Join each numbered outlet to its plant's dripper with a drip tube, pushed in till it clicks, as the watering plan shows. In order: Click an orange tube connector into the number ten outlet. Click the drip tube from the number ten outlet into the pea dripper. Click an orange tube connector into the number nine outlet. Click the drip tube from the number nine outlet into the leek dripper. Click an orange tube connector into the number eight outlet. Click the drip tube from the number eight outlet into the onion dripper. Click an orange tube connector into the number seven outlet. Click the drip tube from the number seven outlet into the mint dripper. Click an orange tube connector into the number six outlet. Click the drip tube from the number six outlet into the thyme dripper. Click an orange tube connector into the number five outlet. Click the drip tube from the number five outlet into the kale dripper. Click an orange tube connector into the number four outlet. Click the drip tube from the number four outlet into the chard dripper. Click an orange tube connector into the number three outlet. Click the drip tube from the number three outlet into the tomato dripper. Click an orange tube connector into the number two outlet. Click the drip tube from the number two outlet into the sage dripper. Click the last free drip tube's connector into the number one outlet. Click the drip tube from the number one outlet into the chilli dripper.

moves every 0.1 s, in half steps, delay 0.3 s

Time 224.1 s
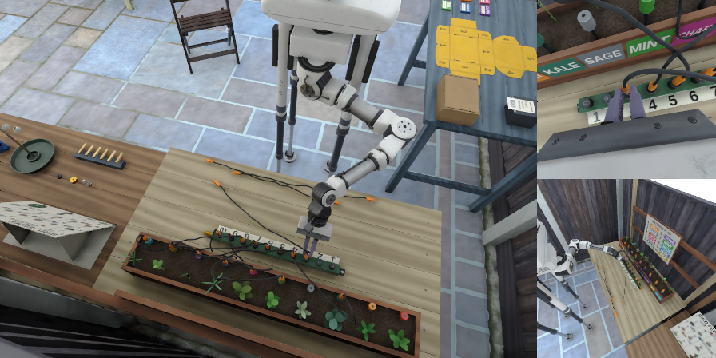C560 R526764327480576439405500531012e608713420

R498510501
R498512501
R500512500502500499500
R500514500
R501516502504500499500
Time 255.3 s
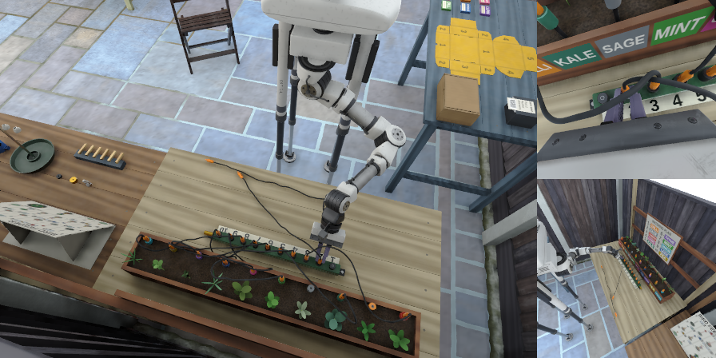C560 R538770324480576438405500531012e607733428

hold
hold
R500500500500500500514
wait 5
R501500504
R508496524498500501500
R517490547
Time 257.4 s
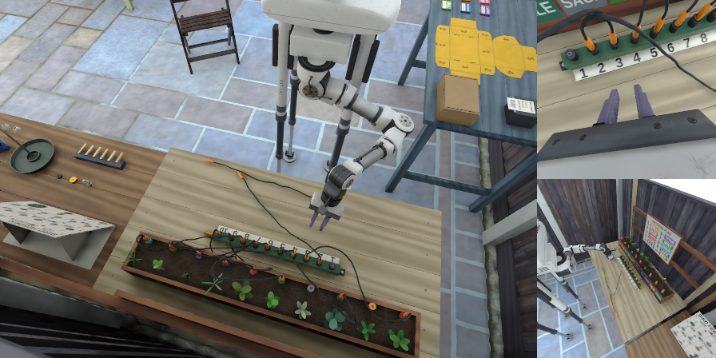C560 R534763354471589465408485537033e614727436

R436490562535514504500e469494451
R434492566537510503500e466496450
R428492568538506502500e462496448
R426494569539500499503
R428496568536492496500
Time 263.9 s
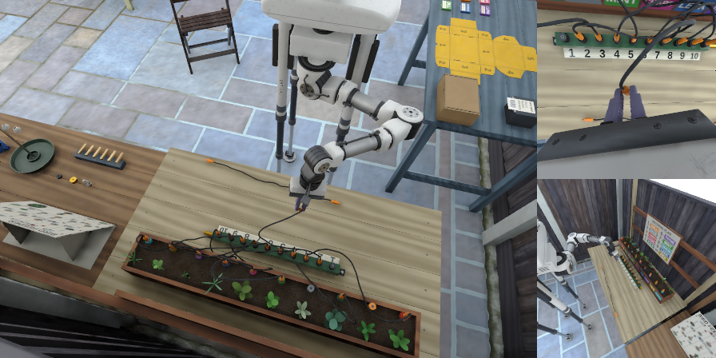C560 R521739358483595475401485507012e607697419

R522504405475510496500e493518488
R499508407480508497500
R484510410484506499500
R473510413487506499500e462510451
R470512415489504498500e459504451
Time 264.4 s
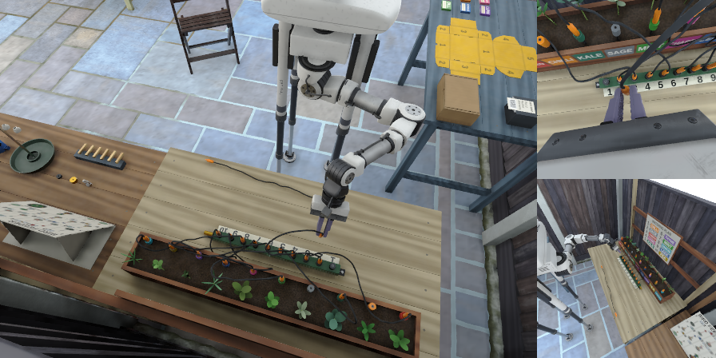C560 R536737334483585451403494523012e611702423

R470512418489504498500e455508452
R469514421490504500500e453514453
R474512435493502500500e459506461
R480510453494502499500
R487502475
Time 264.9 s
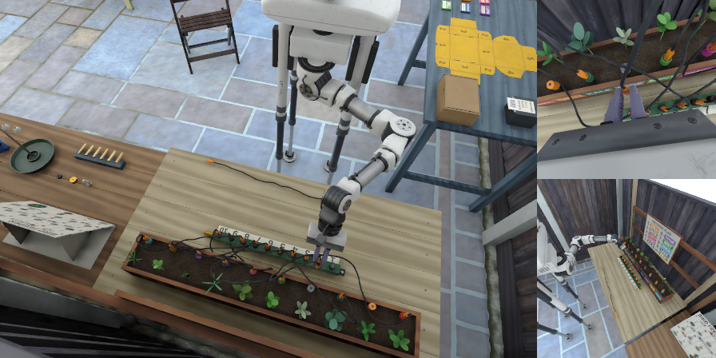C560 R531740310481579442404499529012e601705411

hold
hold
hold
hold
R499500498
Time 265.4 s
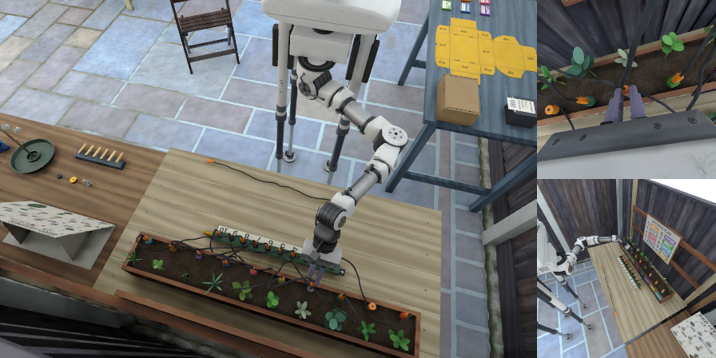C560 R527742299481577439405501531012e594706405

R498504497
R498508494
R500510493
R498508494
R498510497
R499510498
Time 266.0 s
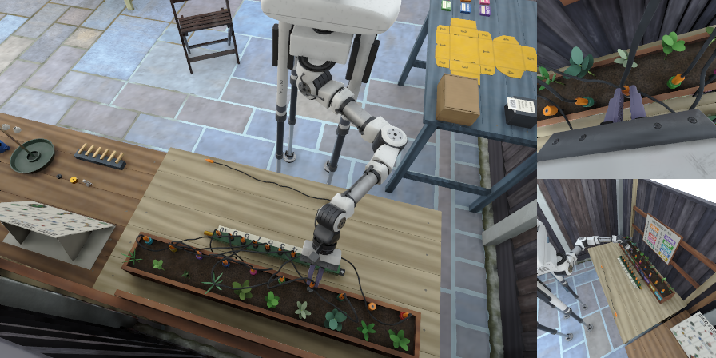C560 R526743298481577439405500530012e594707404

R500510500
R500510500
R500512500503500500500
R500514500
R500518500
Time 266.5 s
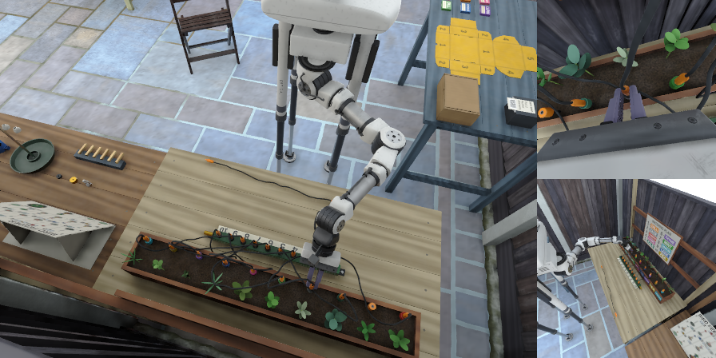C560 R526745297481577439405500530012e593708404

R500522500504500499500
R500526500
R498528501506500498500
R498532501
R498536501
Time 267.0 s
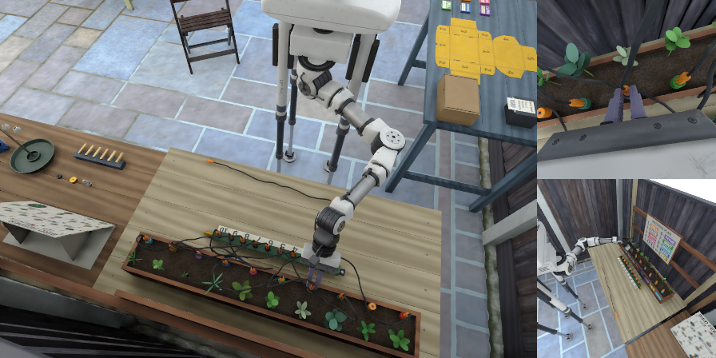C560 R526746297480577439405500531012e593709404

R500540500509500498500
R500544500
R498548501510500497500e490506493
R498554501512500496500e488506491
R499506496500500500500e500504500
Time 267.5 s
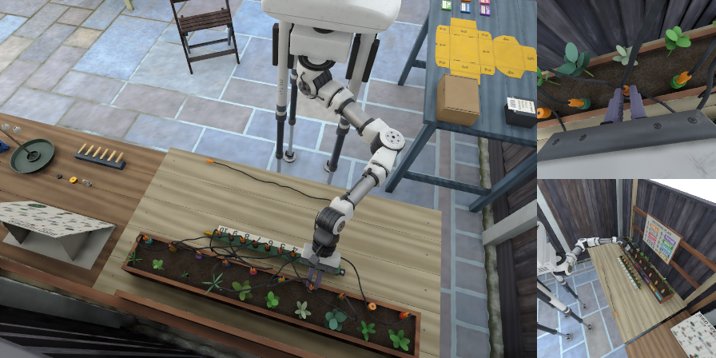C560 R526747297480576438405500531012e593710404

hold
hold
R499502496500500500500
hold
hold
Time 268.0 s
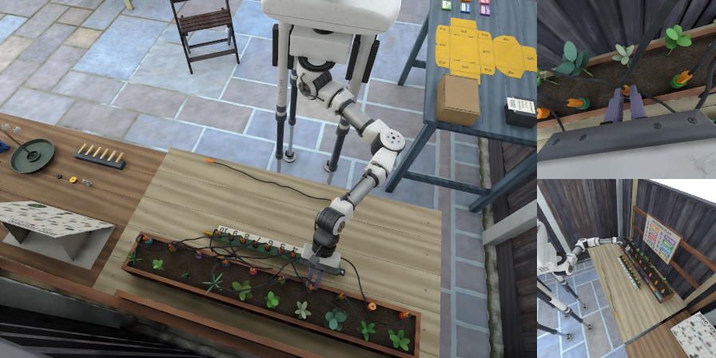C560 R526747297480576438405500531012e593710404

R499498496
R499494496
hold
hold
R500496497499500498500
R500502497500500497500
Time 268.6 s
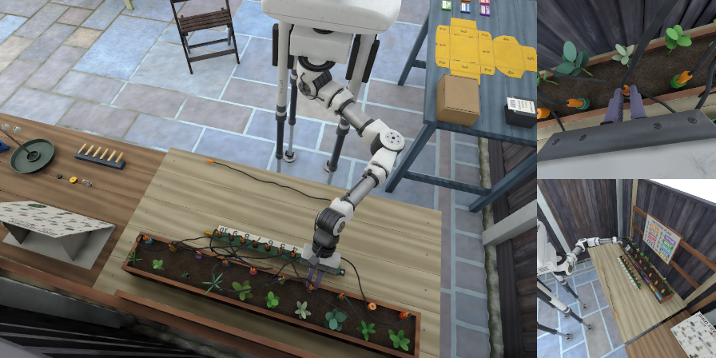C560 R526747297480577439405500531012e593710404

R500506497
R500512497502500499500
R500516497
R500520497503500498500
R500526497
R500530497
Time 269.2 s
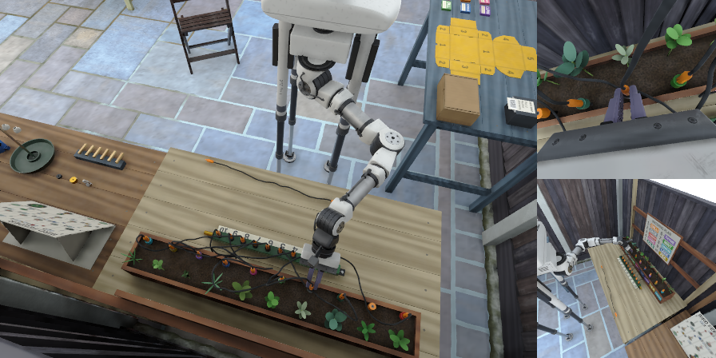C560 R526747297481577439405500531012e592710404

R502536499506498498500
R500540497
R500546497509500496500
R500550497
R499508496500500500500
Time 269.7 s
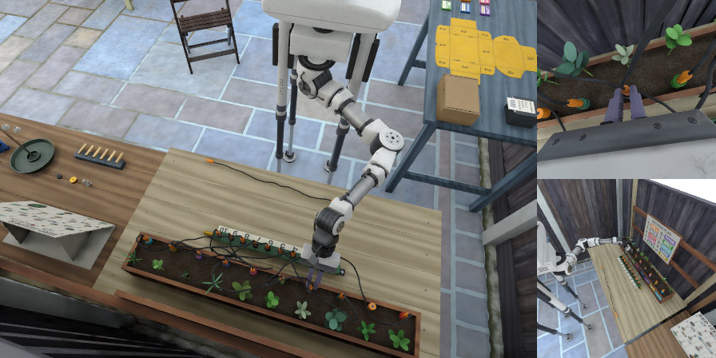C560 R526747297481576438405501531012e593711404

hold
hold
hold
hold
hold
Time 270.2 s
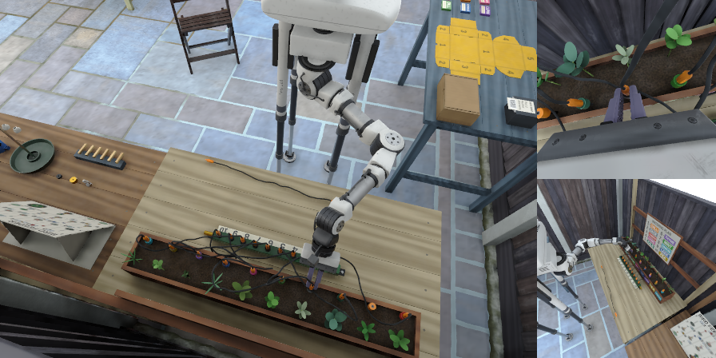C560 R526748297481576438405501531012e593711404

R499504496
R499500496
hold
hold
R500500500
hold
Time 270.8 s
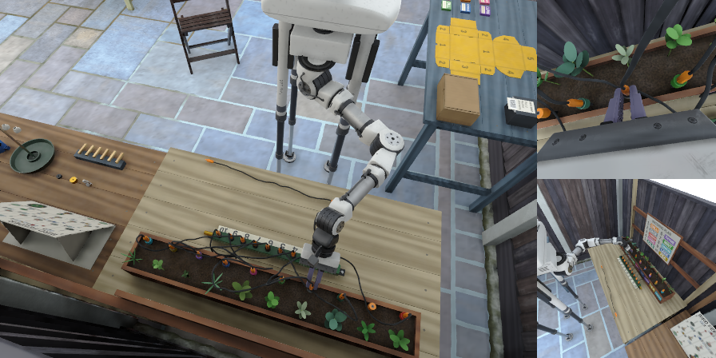C560 R526748297481577439405501531012e593711404

R500500500500500500500
hold
R499500498500500500510
R500500497
R499500496
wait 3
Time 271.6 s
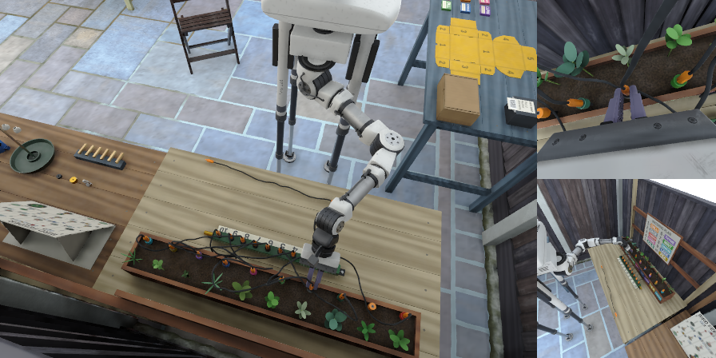C560 R526748297481576438405501531012e593711404

hold
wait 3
R499486496
R497474492501498502500
R496470491
R497474492
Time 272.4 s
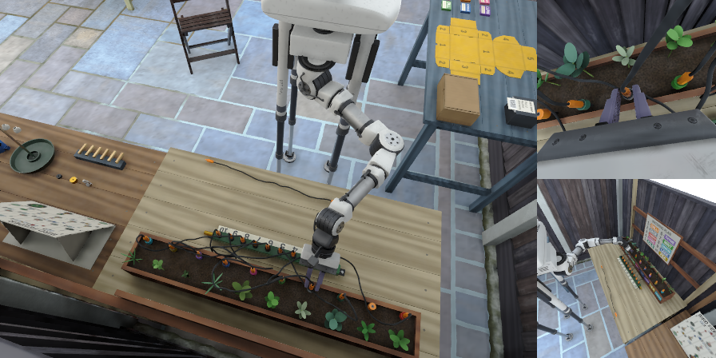C560 R526747297481576438405501531022e592711404

R499484496
R499496498
hold
R500500500502500499478
hold
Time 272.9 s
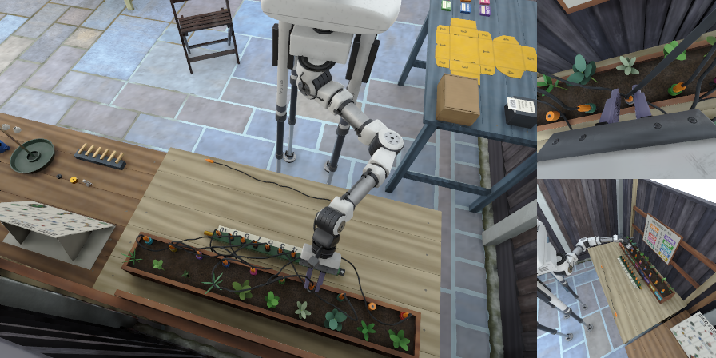C560 R525741295481576438405500530022e591708402

hold
hold
hold
hold
hold
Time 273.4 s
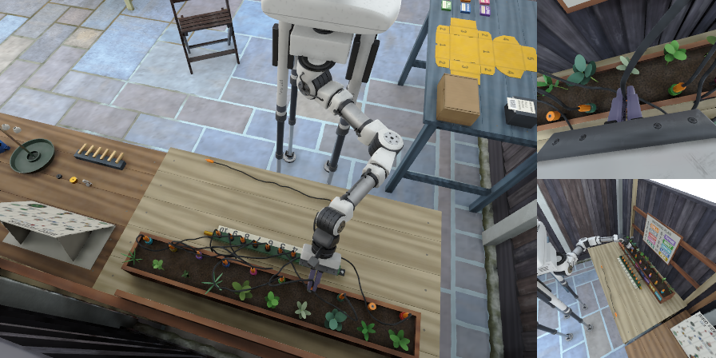C560 R525741295481577439405500530004e590708402

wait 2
R497506500
R499510498
R499516498503500500500
R499520498
R499524498
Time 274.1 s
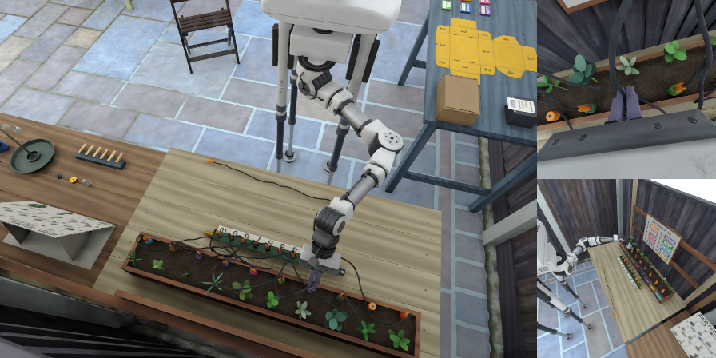C560 R525741295481577439405501530004e590708402

R499530498
R499534498e495506496
R499536498506500498500e495504496
R499538498e494504495
hold
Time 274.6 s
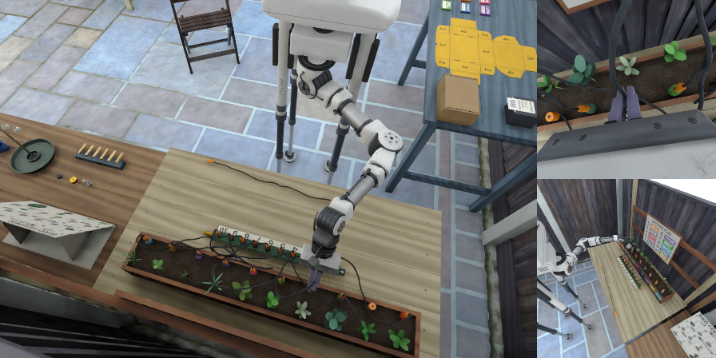C560 R525741295481576438405500530004e590709402

hold
R502542499
R502546499509500498500
hold
hold
R502546499
